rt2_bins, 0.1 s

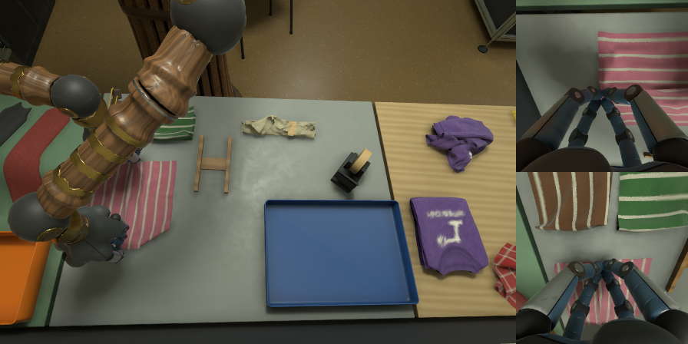R 542 -52 53, -3 1 -100, 71 70 -2, 1, tips 0 -10 180, 12 0 181, 0 11 180, -12 0 181. L 798 -55 53, 4 0 -100, -71 -71 -3, 10, tips 0 15 178, 12 1 179, 1 -14 181, -11 -1 179. Base. Camera 890 266 800, -37 7 -93, 1 100 7

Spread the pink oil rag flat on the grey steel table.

0 129 128 128 128 128 128 217 128 121 129 138 128 129 128 140 130 118 128 129 127 128 128 128 128 128 205 128 131 128 132 128 127 128 123 127 123 128 128 128 128 128
